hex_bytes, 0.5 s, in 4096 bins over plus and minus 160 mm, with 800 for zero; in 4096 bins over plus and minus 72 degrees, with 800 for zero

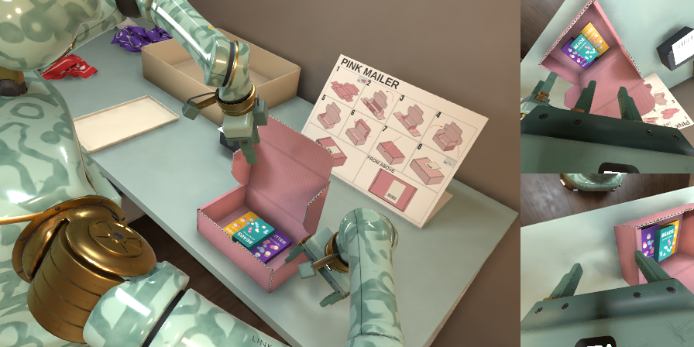R 163 673 528, -27 92 28, -67 -39 63, 94. L 35 492 695, 28 93 24, 7 -27 96, 41. Base. Camera 733, 6 62 78, 99 -10 0

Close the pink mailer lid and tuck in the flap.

8008008008008008002696D98DA7047DE836A2E7FB800800800
